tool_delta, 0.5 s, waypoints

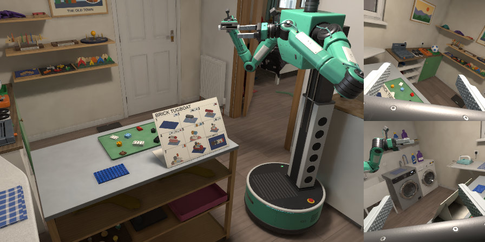R 303 305 1906, -17 7 -98, -99 2 17, 110. L 282 237 1387, -96 7 27, 26 -13 96, 110. Base. Camera 1700, -1 46 89, 100 1 0

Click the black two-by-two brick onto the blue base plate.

R500500501500500500500 L500499499500500500500 B494599398
